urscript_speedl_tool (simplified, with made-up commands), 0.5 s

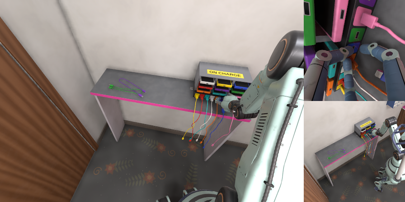R 439 641 541, 14 63 76, -38 75 -55, 21, tips 0 -10 146, 17 11 147, -25 -3 145. Base. Head -15 50. Camera 1524, 0 77 64, 100 0 0

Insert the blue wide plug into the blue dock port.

speedl(in_tool([0.000, 0.000, 0.000, 0.00, 0.00, 0.00]), a=5)
rq_move(213)
set_thumb([0.000, -0.010, 0.004])
set_index([0.000, 0.000, 0.000])
set_middle([0.022, 0.046, -0.002])
set_base([0.000, 0.000, 0.000])
set_head([0.00, 0.00])
